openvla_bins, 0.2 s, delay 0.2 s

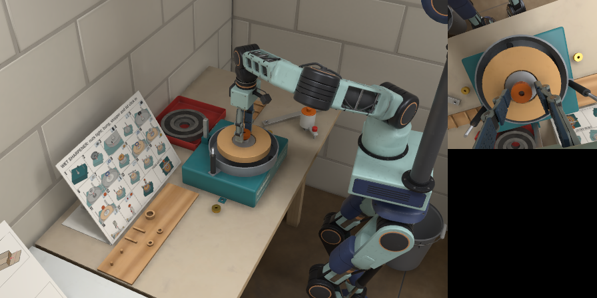R 66 -59 1733, -1 76 64, -47 57 -68, 54. Base. Camera 2032, 1 -76 -64

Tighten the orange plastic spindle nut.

128 128 129 130 109 112 101 128 128 128
